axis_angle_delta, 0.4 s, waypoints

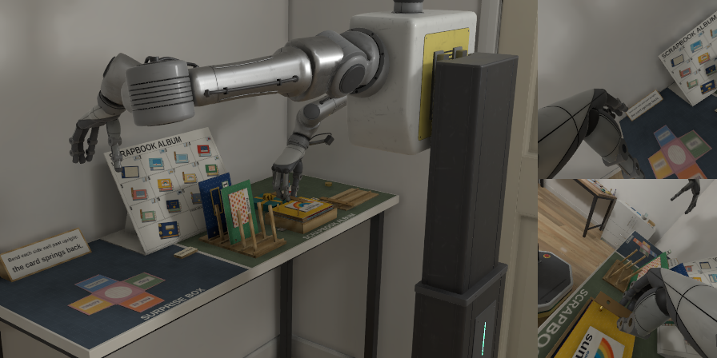R 535 -231 101, 0 0 -100, 3 100 0, 20, tips 15 32 135, 26 68 136, 7 68 135, -11 44 67. L 574 420 338, 0 0 -100, -100 0 0, 104, tips 9 10 133, 25 -112 135, 6 -113 135, -11 -113 131. Base. Camera -681 1415 766, 59 -75 -29, -79 -62 0

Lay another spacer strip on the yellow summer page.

right position: 0.0 0.3 -1.3; rotation: 0.15 -0.03 0.99 1.8; gripper: 1.6; thumb: 0.0 0.3 0.0; index: 0.0 -0.2 -0.1; middle: 0.0 -0.2 0.0; ring: 0.0 0.0 0.1
left position: 0.0 -0.1 0.0; rotation: -0.58 0.62 0.53 0.3
base: 0.0 0.1 0.0
